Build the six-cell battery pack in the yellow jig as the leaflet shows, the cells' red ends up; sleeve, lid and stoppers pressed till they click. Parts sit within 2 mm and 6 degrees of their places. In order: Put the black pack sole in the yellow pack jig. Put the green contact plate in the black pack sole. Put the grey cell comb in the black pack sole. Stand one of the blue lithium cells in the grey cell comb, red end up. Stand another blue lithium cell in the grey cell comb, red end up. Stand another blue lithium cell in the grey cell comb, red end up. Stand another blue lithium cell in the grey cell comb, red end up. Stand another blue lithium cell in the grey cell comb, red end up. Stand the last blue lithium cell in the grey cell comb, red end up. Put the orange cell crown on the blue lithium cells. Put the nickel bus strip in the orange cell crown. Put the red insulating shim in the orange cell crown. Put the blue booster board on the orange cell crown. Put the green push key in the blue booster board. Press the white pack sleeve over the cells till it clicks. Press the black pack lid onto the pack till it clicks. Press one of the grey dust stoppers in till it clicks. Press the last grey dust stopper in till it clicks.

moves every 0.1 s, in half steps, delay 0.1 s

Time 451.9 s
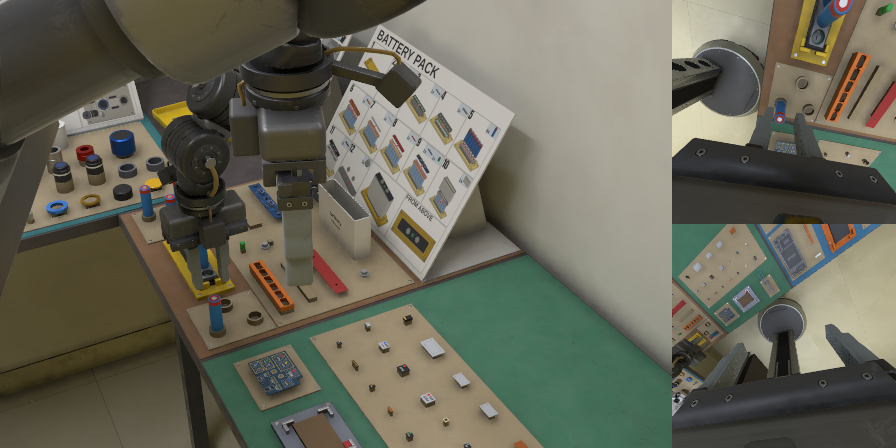C534 R491606404500600500511500401110e502522345 L453698506500600500589500545029e450601563

L502540489
L500540497e502518489
L500530500e500512493
L502516499
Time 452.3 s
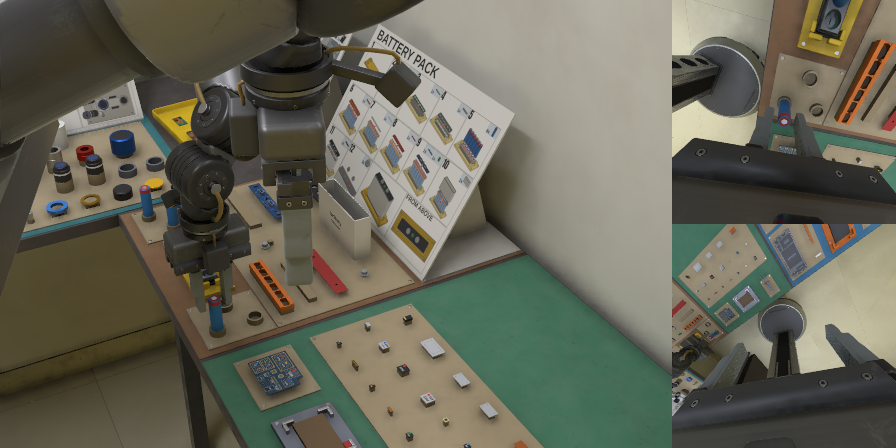C534 R490606404500600500511500401110e502522345 L453706505500600500589500545029e451606561

L499506498
hold
hold
hold
hold
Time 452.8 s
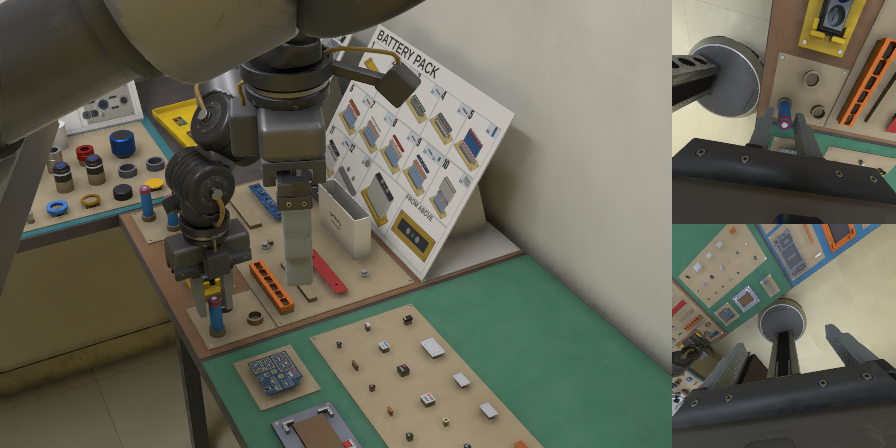C534 R490606404500600500511500401110e502522345 L453707505500600500589500545029e451606561

L500500500500500500482
hold
hold
hold
L500494500
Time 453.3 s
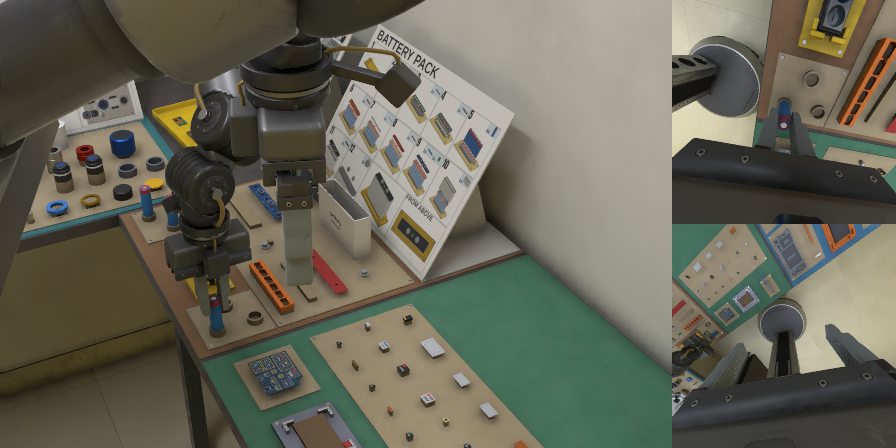C534 R490606404500600500511500401110e502522345 L453707505500600500589500545017e451606561

L500486500
L497476510500500500490
L494472526
L490474551
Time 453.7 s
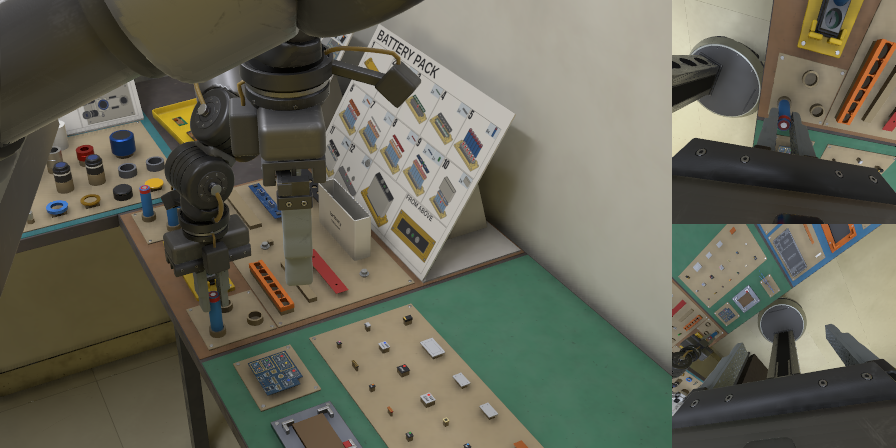C534 R491606404500600500511500401110e502522345 L453703506500600500589500545017e449603563

L484482575
L478488589
L477492595
L481492584
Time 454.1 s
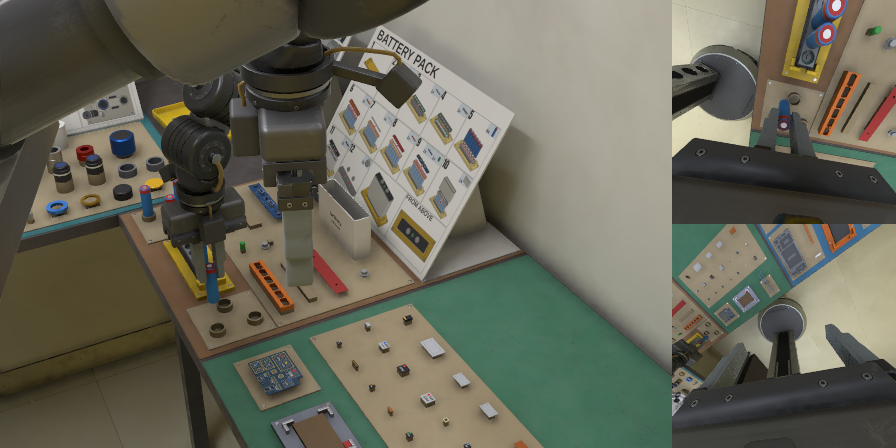C534 R490606404500600500511500401110e502522345 L449700521500600500589500545017e434594573

L487492565
L491494543
L496496525
L498498511
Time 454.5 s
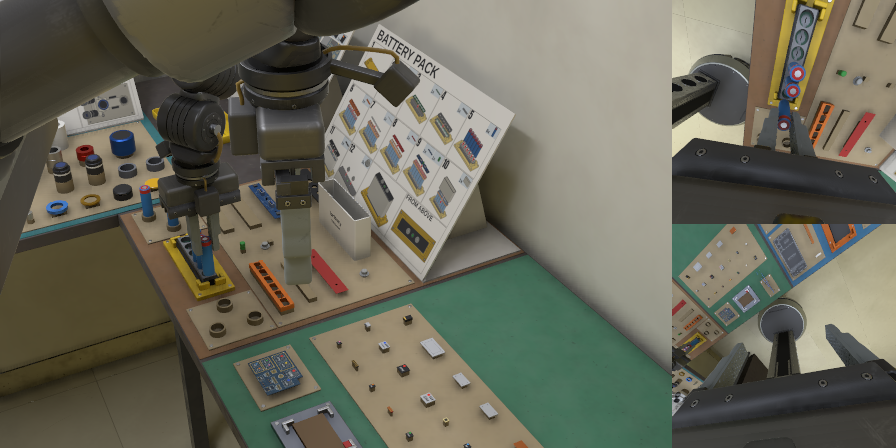C534 R490606404500600500511500401110e502522345 L447699533500600500589500545017e425589577

hold
L498500501
hold
L500500500
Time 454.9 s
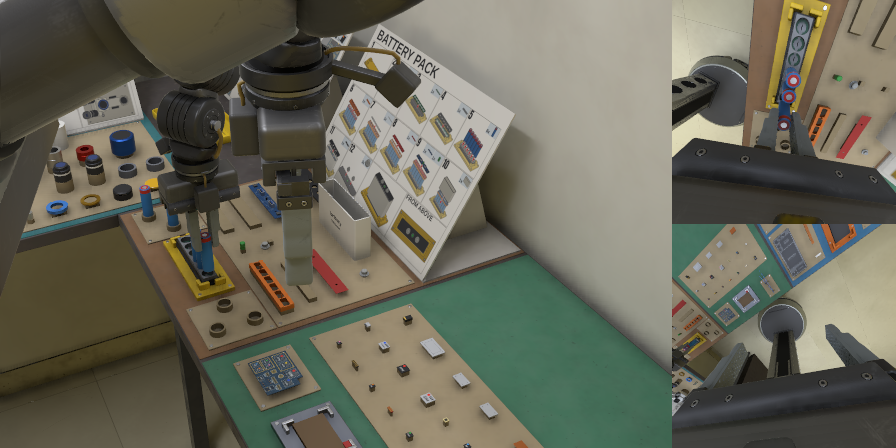C534 R490606404500600500511500401110e502522345 L447699534500600500589500545017e424589578

hold
hold
L498500504
L496502508
L494506509
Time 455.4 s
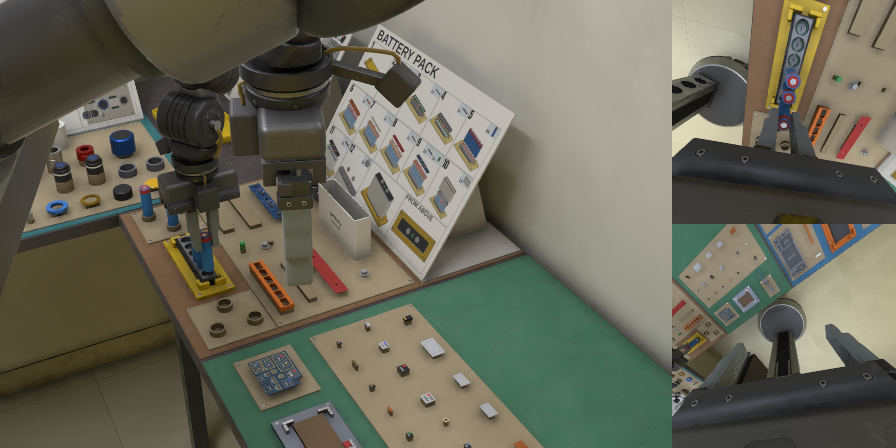C534 R491606404500600500511500401110e502522345 L446699535500600500589500545017e424589578

L495510506
L497514502
L500514500
L502514499
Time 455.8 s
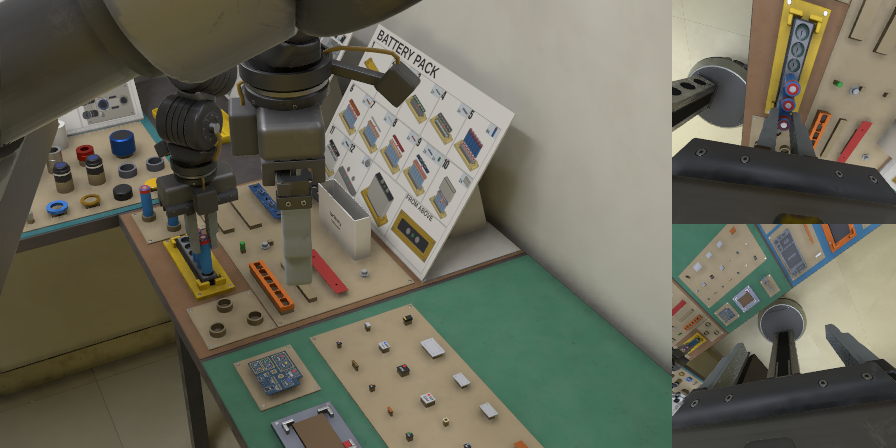C534 R490606404500600500511500401110e502522345 L446702536500600500589500545017e423590577

L500514500
L499512498
L499508498
hold
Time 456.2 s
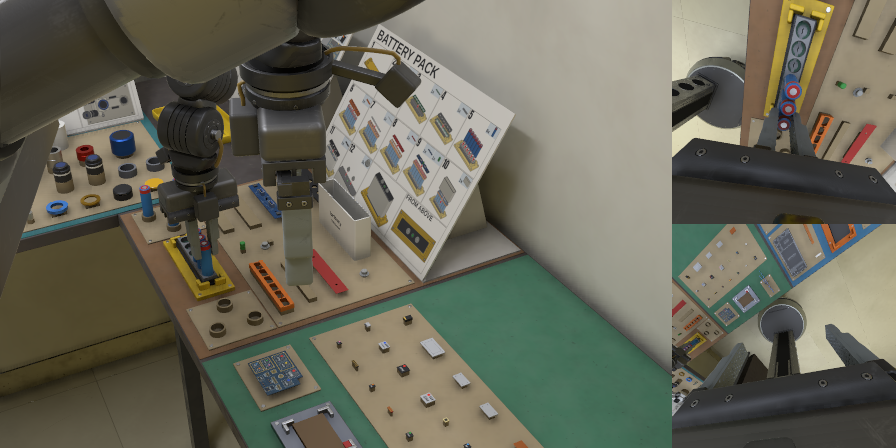C534 R490606404500600500511500401110e502522345 L446704536500600500589500545017e424591577

hold
L500500500500500500512
hold
hold
hold
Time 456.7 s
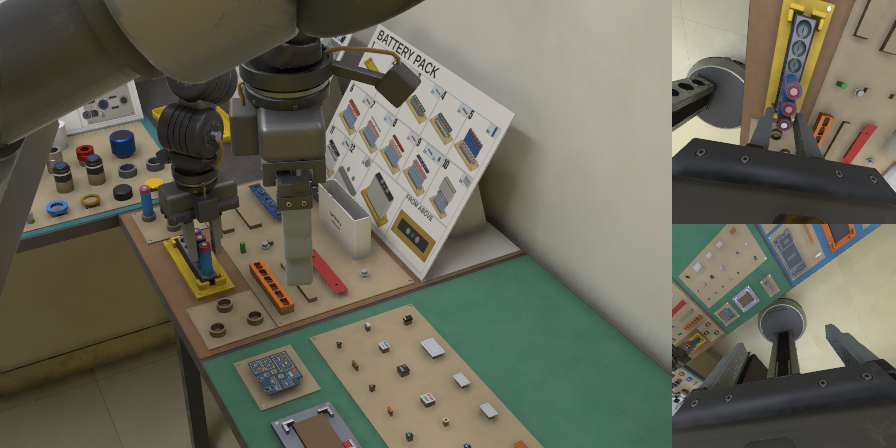C534 R490606404500600500511500401110e502522345 L446704536500600500589500545029e424591577

hold
L500490500
L498480501
L498466504
L494460512
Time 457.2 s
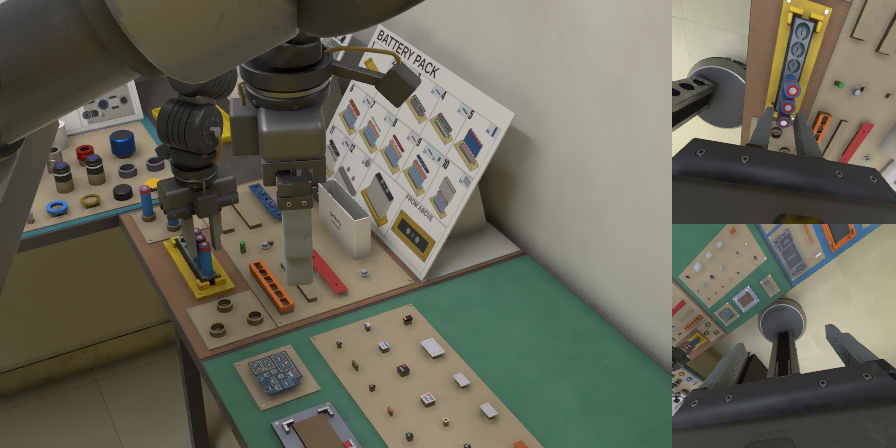C534 R491606404500600500511500401110e502522345 L446701536500600500589500545029e423589578

L483468532
L472484554
L459496578
L452500595
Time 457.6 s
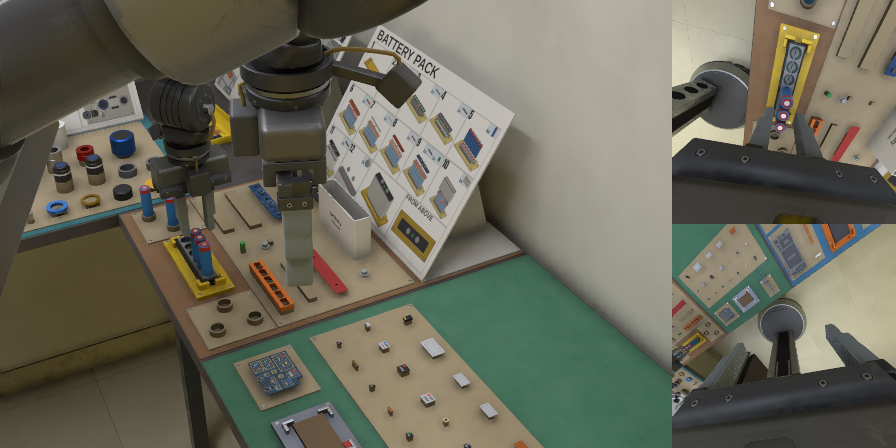C534 R491606404500600500511500401110e502522345 L441696546500600500589500545029e413582580

L446502604
L446502604
L452500598
L457502584
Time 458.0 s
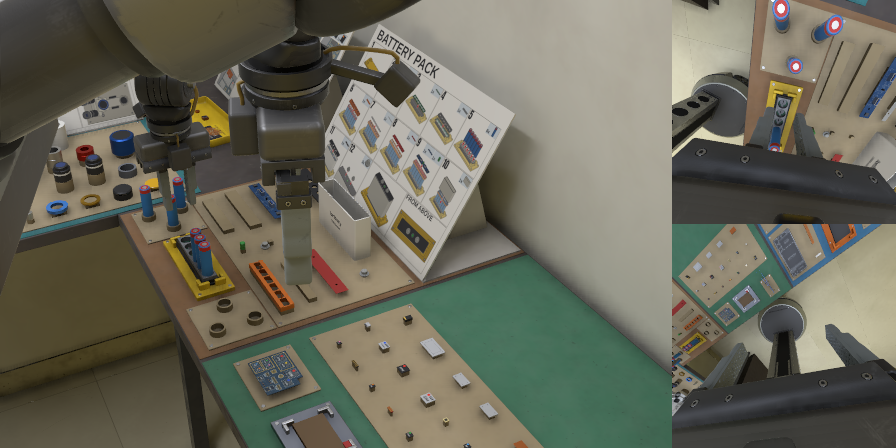C534 R490606404500600500511500401110e502522345 L431697566500600500589500545029e400574581

L468514562
L481528538
L491540519
L497544507
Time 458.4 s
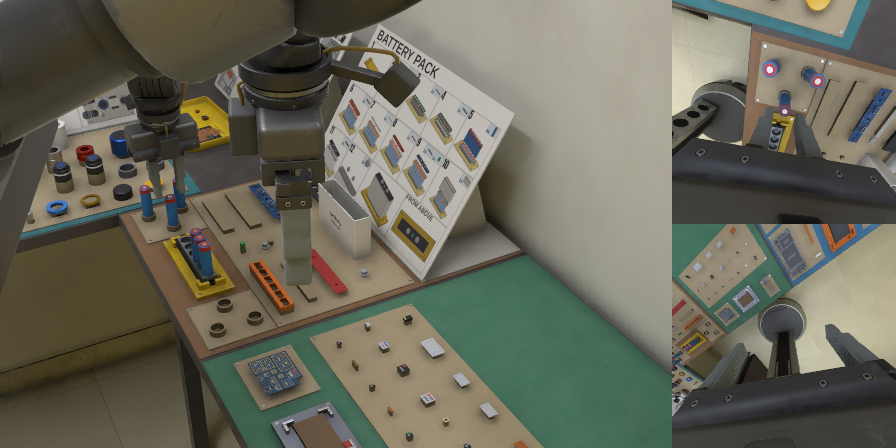C534 R490606404500600500511500401110e502522345 L426702575500600499589500545029e400575581

L500534500
L502520499
hold
hold
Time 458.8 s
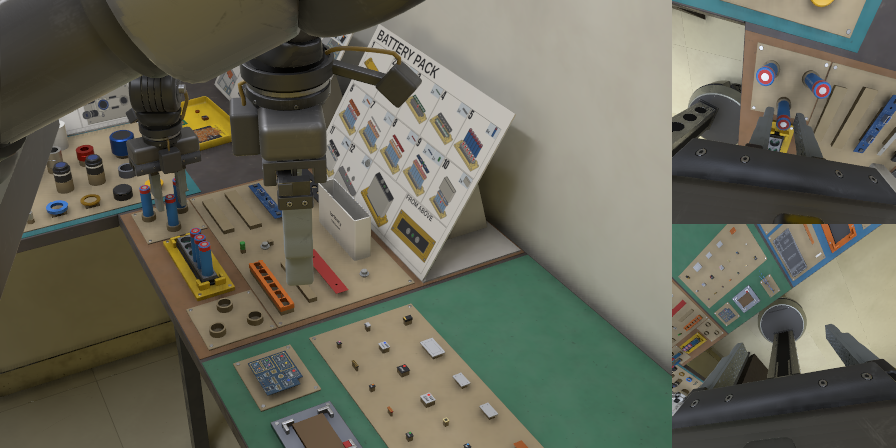C534 R491606404500600500511500401110e502522345 L426707575500600500589500545029e403579581

hold
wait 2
L500500500500500500482
hold
hold
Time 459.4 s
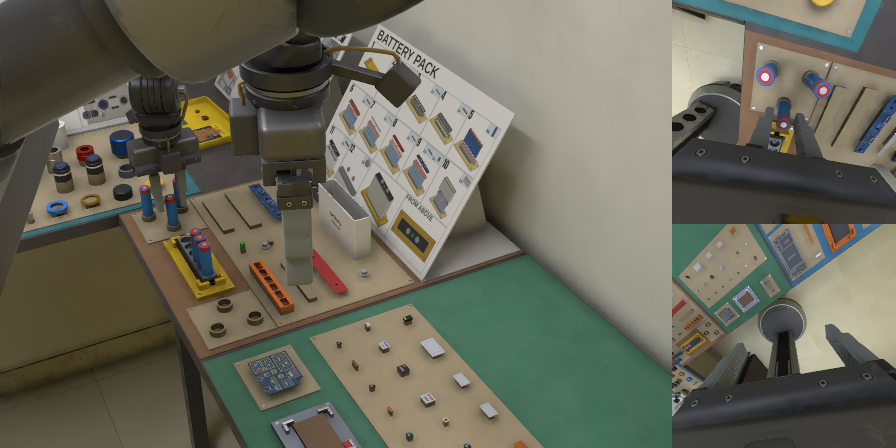C534 R491606404500600500511500401110e502522345 L426707575500600500589500545026e403579581

hold
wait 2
L500496500
L500486497500500500490
L504478492
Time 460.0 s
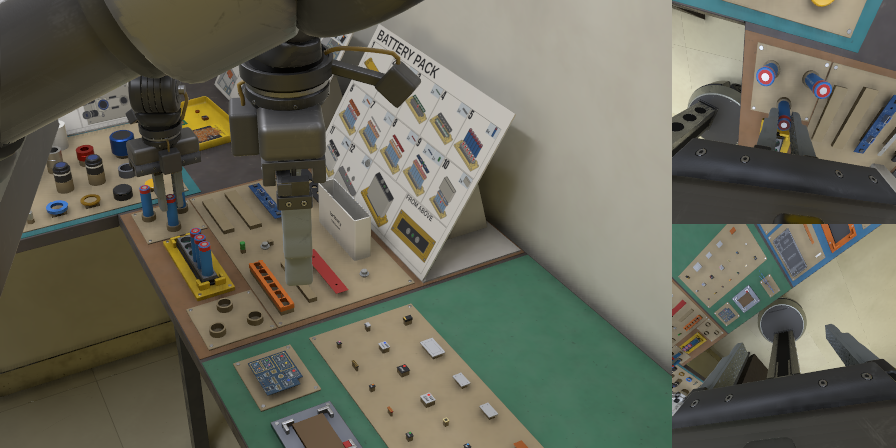C534 R490606404500600500511500401110e502522345 L426706575500600500589500545017e403578581

L511470477
L522472458
L531480436
L537488425
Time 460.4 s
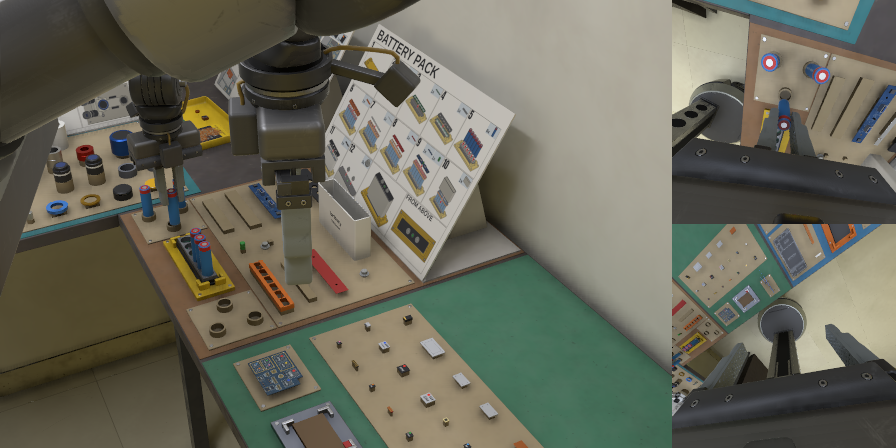C534 R490606404500600500511500401110e502522345 L429701570500600500589500546017e402576581

L541490419e539518499
L537492432
L529494445
L515496462
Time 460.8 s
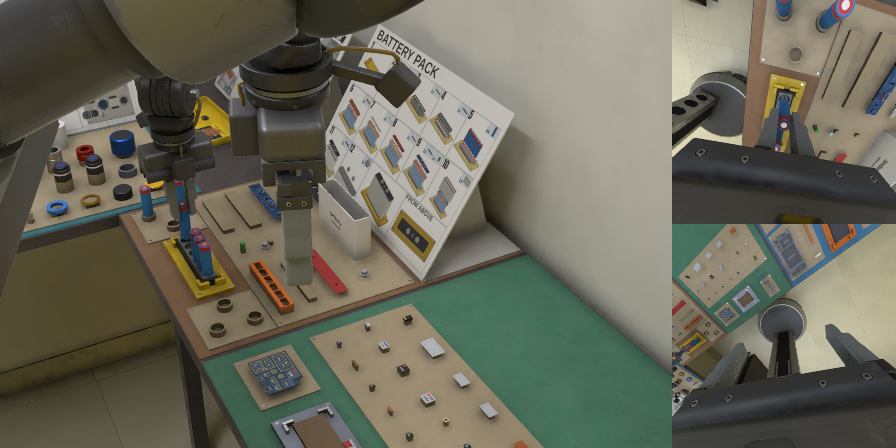C534 R491606404500600500511500401110e502522345 L436699555500600500589500545017e409579581

L510496476
L506498488
hold
hold
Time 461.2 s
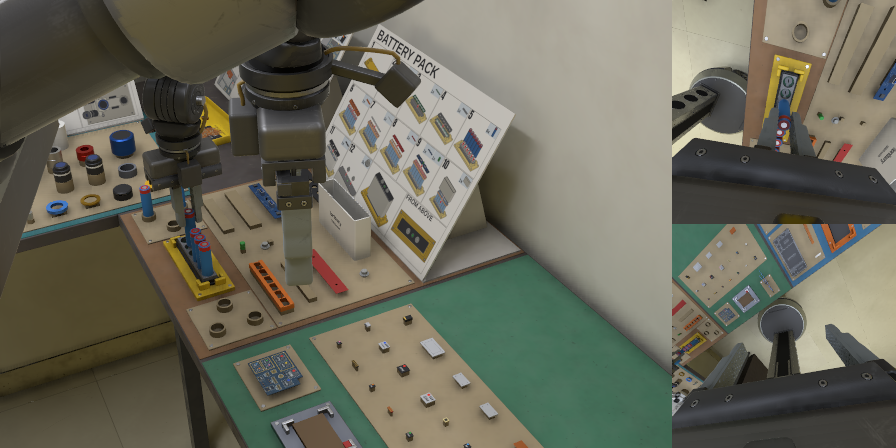C534 R490606404500600500511500401110e502522345 L438699551500600500589500545017e411581581

hold
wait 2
L500502497
L503504493
L504506492
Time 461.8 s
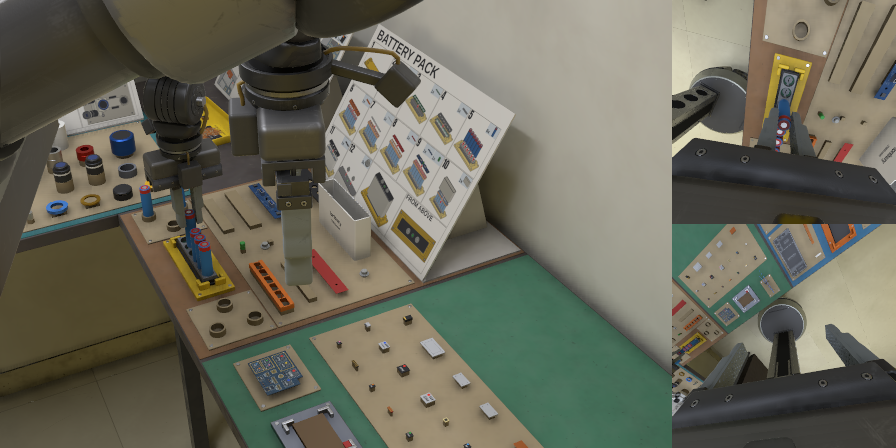C534 R490606404500600500511500401110e502522345 L438699550500600500589500545017e411581581

L503510493
L500512497
L499514498
L500514500
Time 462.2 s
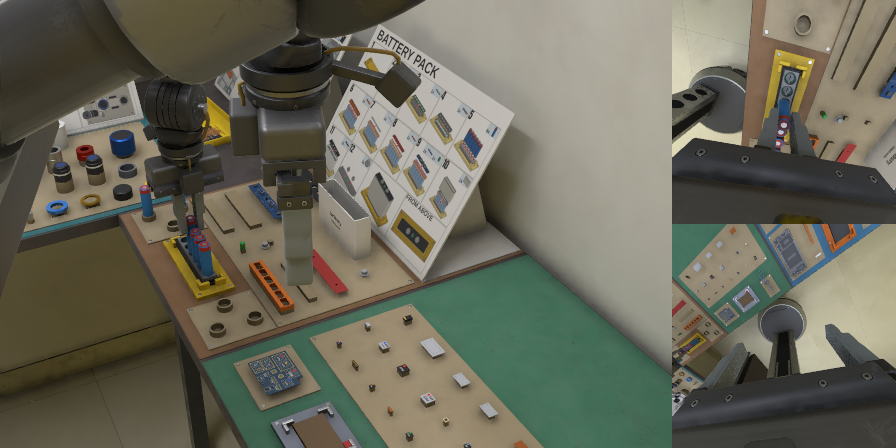C534 R491606404500600500511500401110e502522345 L439702550500600500589500545017e413583580

L500514500
L500512500
L500508500
hold
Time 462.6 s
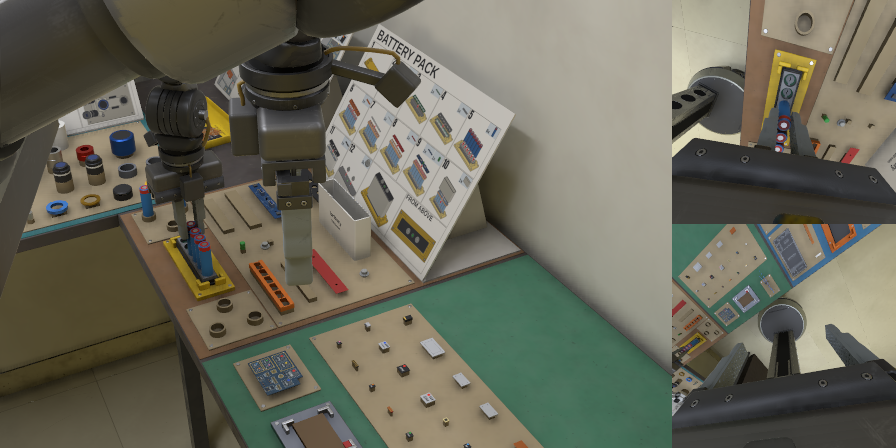C534 R491606404500600500511500401110e502522345 L439704550500600500589500545017e414584580

hold
L500502500500500500512
hold
hold
hold
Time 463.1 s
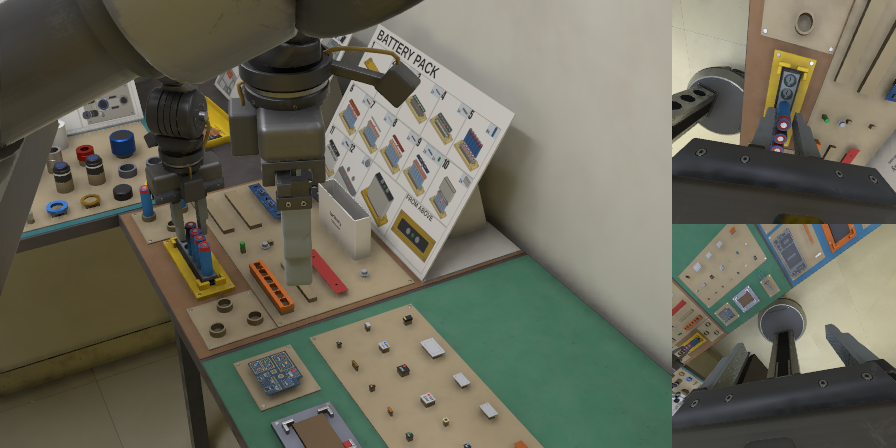C534 R490606404500600500511500401110e502522345 L439704550500600500589500545029e414584580

L500498500
L499490498
L500478500
L498466504
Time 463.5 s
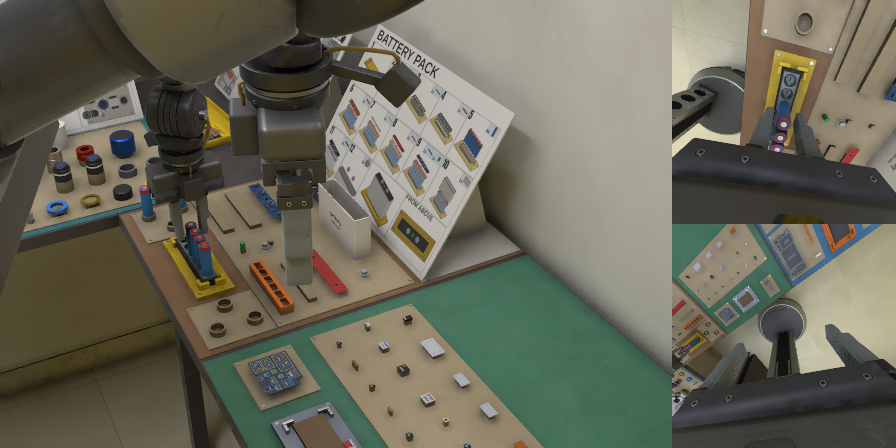C534 R490606404500600500511500401110e502522345 L439702550500600500589500545029e413583580

L496460512
L490468531
L485484552
L477496578
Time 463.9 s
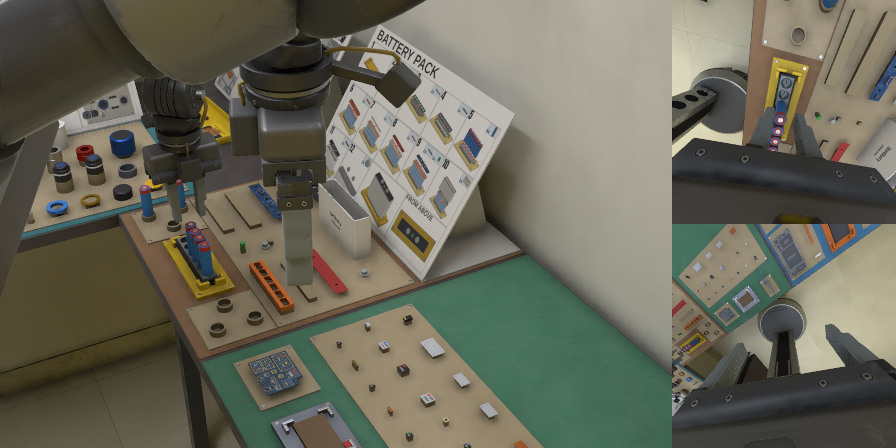C534 R490606404500600500511500401110e502522345 L437696555500600500589500545029e407578581

L469500598
L467500609
L467502609
L471502601
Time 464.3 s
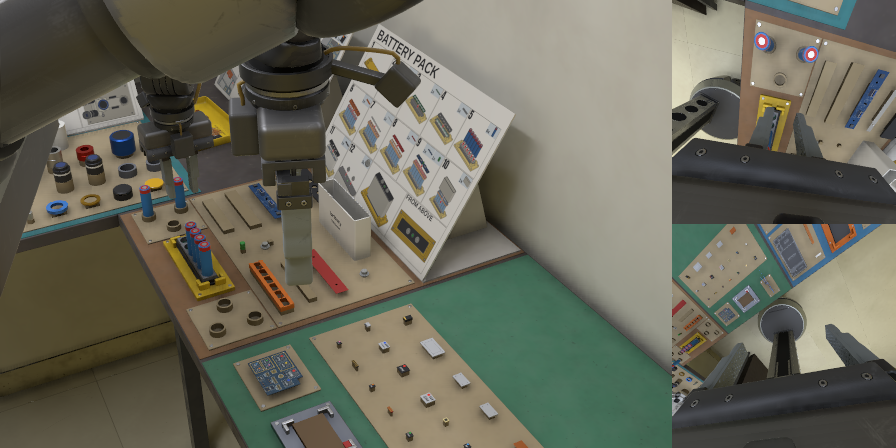C534 R490606404500600500511500401110e502522345 L431697576500600499589500545029e399573581

L476502583
L484514560
L489530537
L496540518
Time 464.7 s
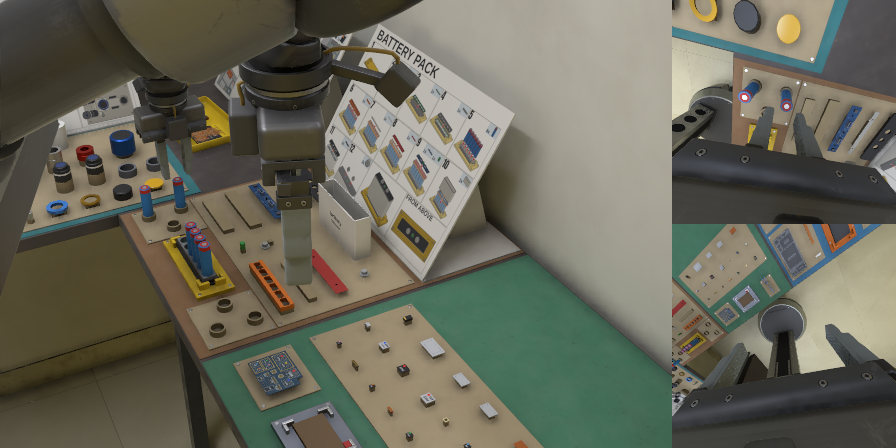C534 R490606404500600500511500401110e502522345 L427700589500600499589500545029e400574581

L496542505
L500532500
L499520498
hold
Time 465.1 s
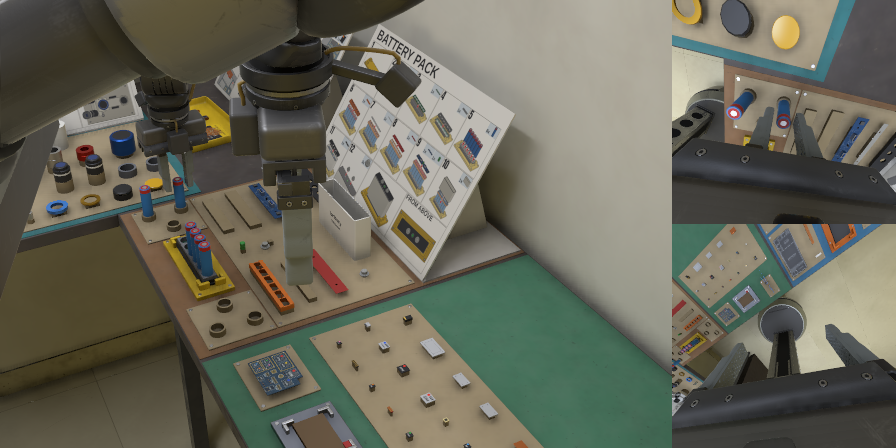C534 R491606404500600500511500401110e502522345 L427706590500600499589500545029e404579581

hold
hold
L500500500
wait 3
L499500498500500500482
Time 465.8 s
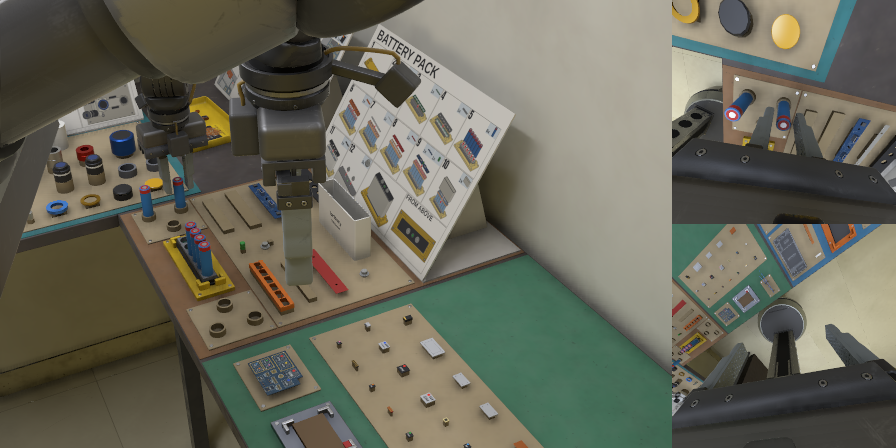C534 R490606404500600500511500401110e502522345 L427707590500600500589500545029e404579581

hold
hold
hold
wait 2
L500494500
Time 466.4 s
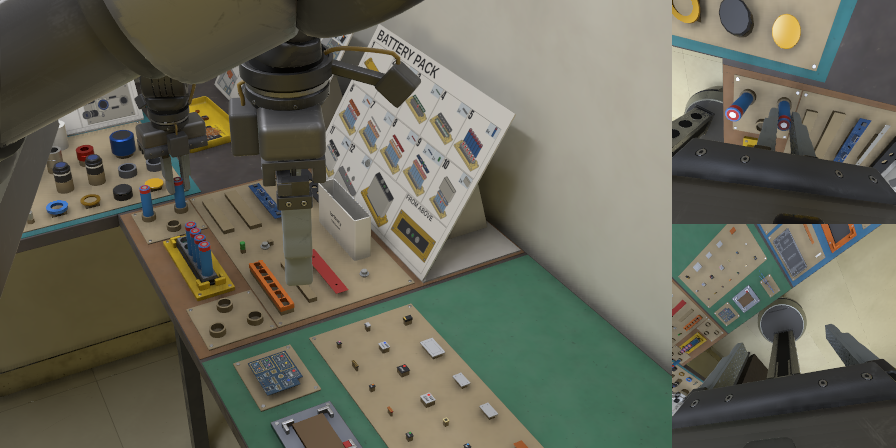C534 R490606404500600500511500401110e502522345 L427707590500600500589500545017e404579581

L502488499502500499490
L503478493
L505472479
L511474460
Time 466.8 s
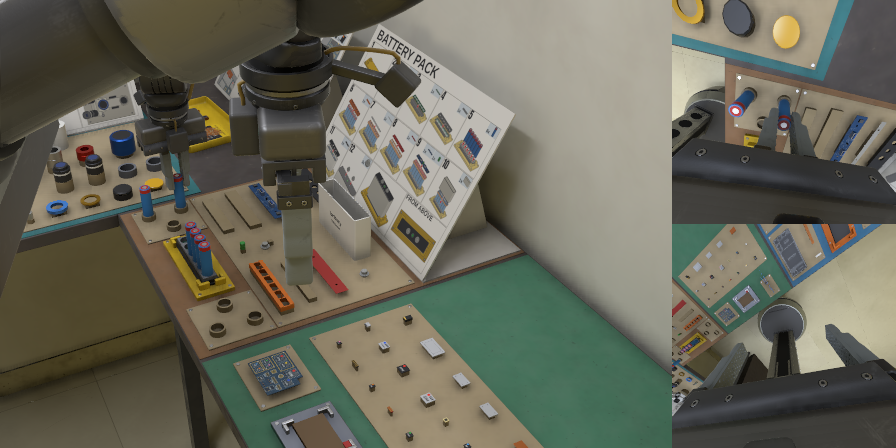C534 R490606404500600500511500401110e502522345 L427703588500600500589499545017e402576581

L516482440
L521490419
L525492404
L525492404
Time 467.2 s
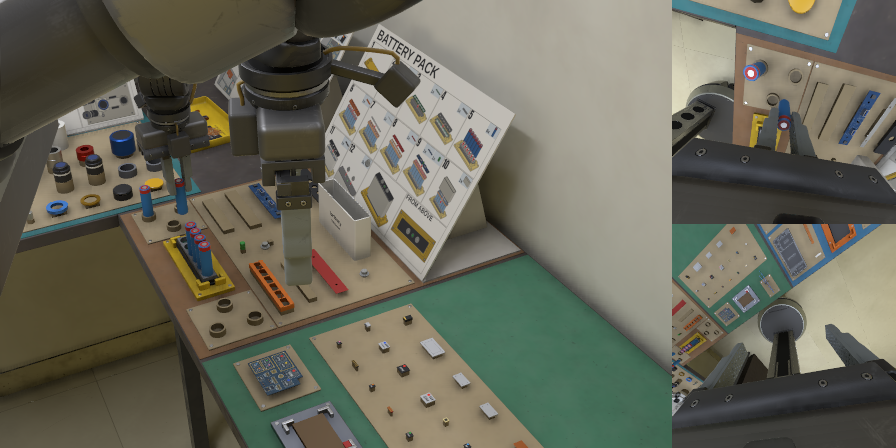C534 R490606404500600500511500401110e502522345 L431700574501600501589499545017e402576581

L522492411
L518494428
L514496444
L508496463e522506499
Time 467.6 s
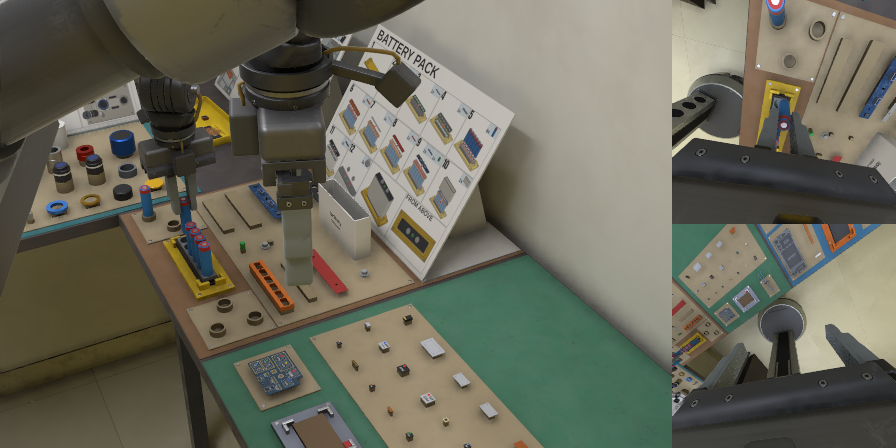C534 R490606404500600500511500401110e502522345 L435699559501600501589499545017e406579581

L505498477e517500500
L506498491e512500499
Le502502499
hold
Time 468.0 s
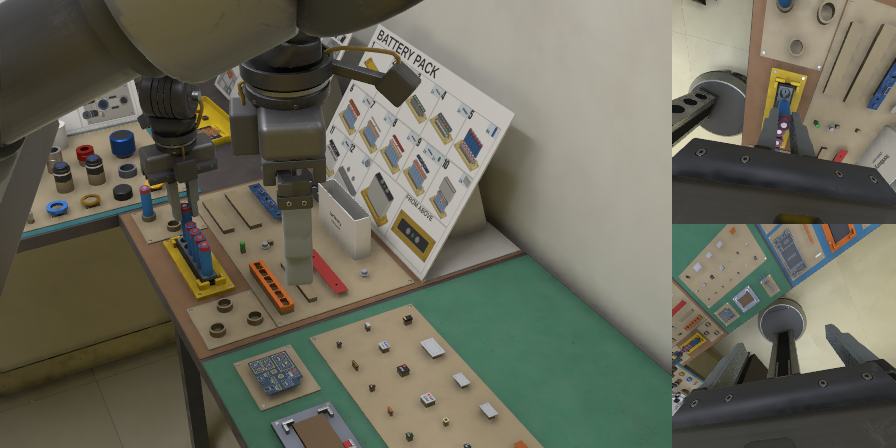C534 R491606404500600500511500401110e502522345 L436699556500600500589499545017e408579581

hold
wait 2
L502500496
L504504492
L503508490
